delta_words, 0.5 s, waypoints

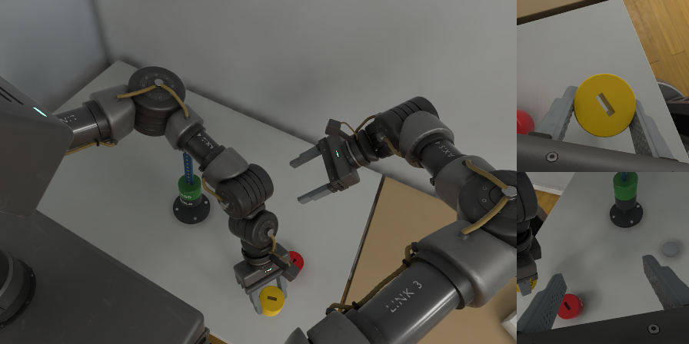R 165 636 436, -70 71 -9, -13 0 99, 84. L 116 790 220, 27 86 -44, -85 0 -53, 54. Base. Camera 863, 9 81 58, 99 -11 0

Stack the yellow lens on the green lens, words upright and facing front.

R right 0 L left 67 up 127 away 89 ccw 21 close 10 B500500500
